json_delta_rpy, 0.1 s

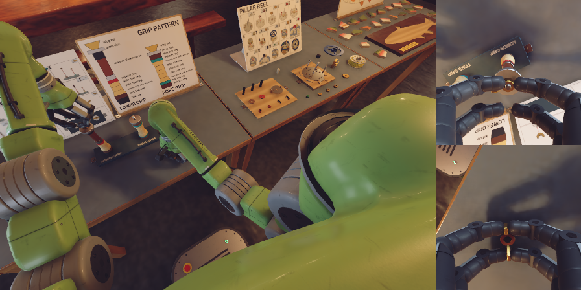R 484 -81 804, 0 0 -100, 80 60 0, 2, tips 18 -11 131, 18 7 131, -18 9 132, -18 -8 132. L 644 153 997, 0 1 -100, 45 89 1, 8, tips 18 13 130, 18 -11 130, -18 -12 131, -18 12 131. Base. Camera 93 -35 1459, 46 -27 -85, -51 -86 0

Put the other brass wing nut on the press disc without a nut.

{"right": {"position": {"x": 0.0, "y": 0.2, "z": 0.9}, "rotation": {"roll": 0.0, "pitch": 0.0, "yaw": 0.3}, "grip": 0.00, "middle": {"middle_x": 0.0, "middle_y": -1.8, "middle_z": -0.6}, "ring": {"ring_x": 0.0, "ring_y": 1.9, "ring_z": -1.1}}, "left": {"position": {"x": 0.0, "y": -0.3, "z": 0.1}, "rotation": {"roll": -0.1, "pitch": -0.2, "yaw": 11.6}, "thumb": {"thumb_x": 1.1, "thumb_y": -0.9, "thumb_z": 0.0}}}
